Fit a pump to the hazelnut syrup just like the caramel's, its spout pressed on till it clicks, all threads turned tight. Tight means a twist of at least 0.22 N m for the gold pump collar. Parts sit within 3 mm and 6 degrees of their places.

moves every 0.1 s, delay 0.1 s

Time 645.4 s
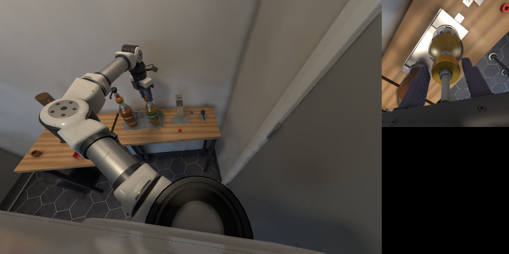C552 R437621390500600500583500444048e428562300

hold
R500500500500500500491
hold
R500500501500500500491
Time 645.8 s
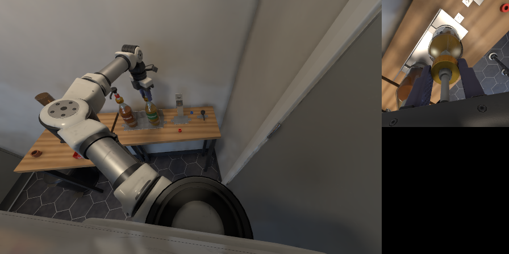C552 R437621390500600500583500444037e428562300

hold
R500500501500512500500
R500500501500534500500
R500501501500550500500
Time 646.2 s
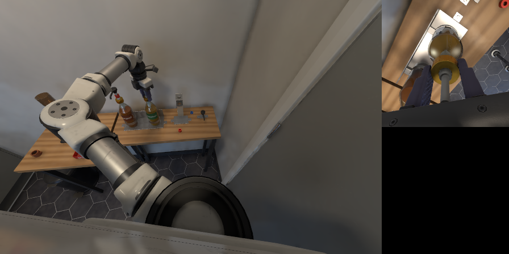C552 R437621390500600500575500434037e428562301

R500501500500556500500
R500501500500557500500
R500501500500557500500
R500501501499557500500
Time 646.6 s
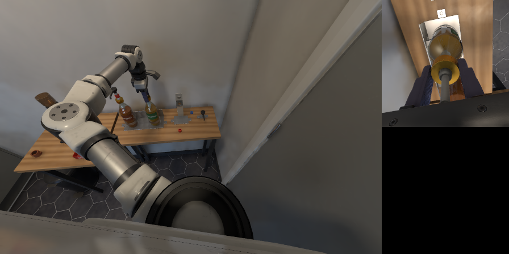C552 R437621390501600500503500400037e427564300

R500501500499557500500
R500501500500556500500
R500501500500556500500
R500501500500556501500
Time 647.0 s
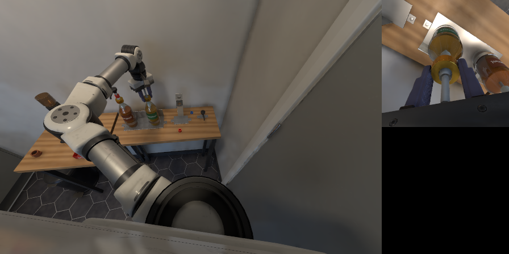C552 R437621390501600500428501430037e427565300

R500501500500557501500
R500501500500557501500
R500501500499556501500
R500501500499556501500
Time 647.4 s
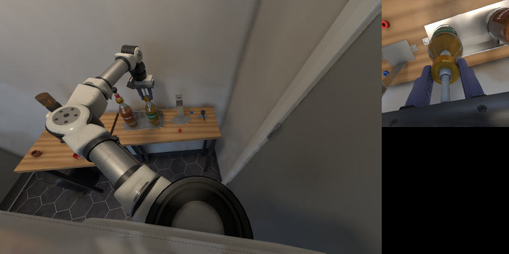C552 R437621390501600500400501506037e427567300

R500501500500557501500
R500501500500557501500
R500501500500556501500
R500501500500556500500
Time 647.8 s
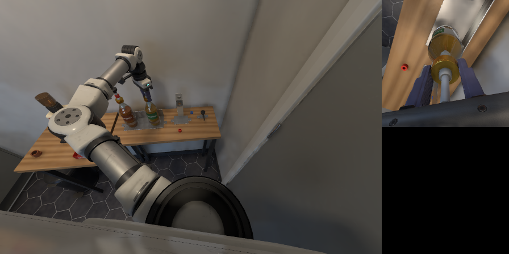C552 R437621390501600500430501571037e427568301

R500501500500556500500
R500501500500557500500
R500501500500557500500
R500501501500556500500
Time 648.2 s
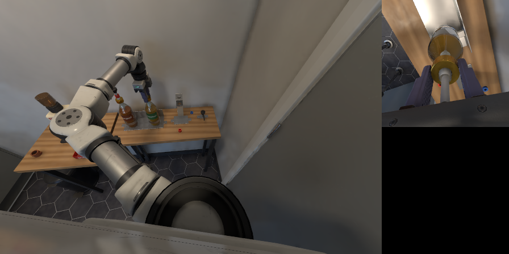C552 R437621390501600499505501600037e427569301

R500501501500556500500
R500501501500557500500
R500501500500558500500
R500500500500546500500
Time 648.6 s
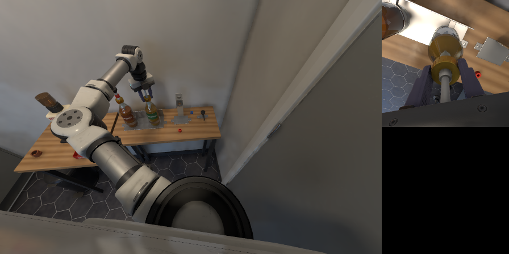C552 R437621390501600500583499556037e427570301

R500500500500524500500
hold
hold
R500500500500501500511
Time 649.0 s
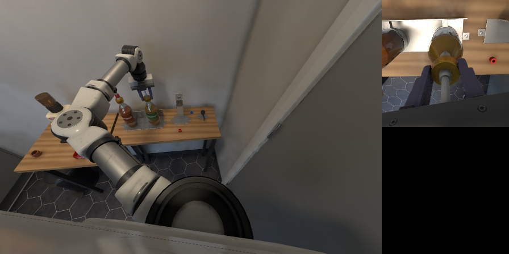C552 R437621390501600500595499530037e427570301

hold
hold
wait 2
R500500500500501500500
R500498500
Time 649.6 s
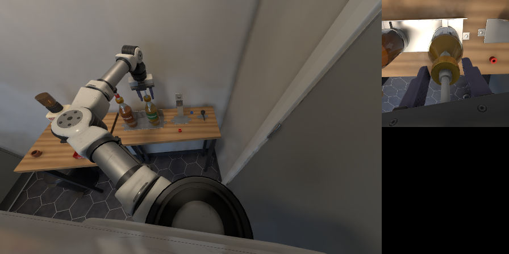C552 R437621390501600500596499529048e427570301

R500486500
R501470500
R501456500
R501450499500500500491
